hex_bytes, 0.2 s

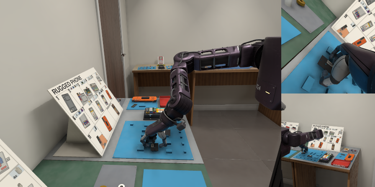R 35 406 537, 0 100 0, -100 0 9, 22, tips 13 15 91, 13 64 92, 5 36 62, -8 34 55, -18 33 50. Base. Camera 411, -1 32 95, 100 4 0

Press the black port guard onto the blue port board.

8047FB809800800800CBC80E84F8008127B2800800800800800800800800800800800800800
